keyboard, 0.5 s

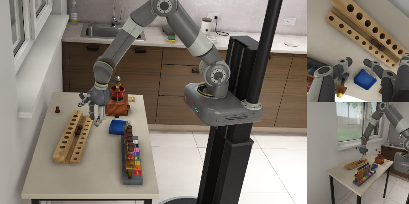R -200 921 1578, -14 99 3, -53 -9 85, 31, tips 0 -28 176, 30 122 160, 0 26 178, -30 125 157. Base. Camera 1059, 4 45 89, 100 -9 0

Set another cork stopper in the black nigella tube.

> a75 f54 w32 e29
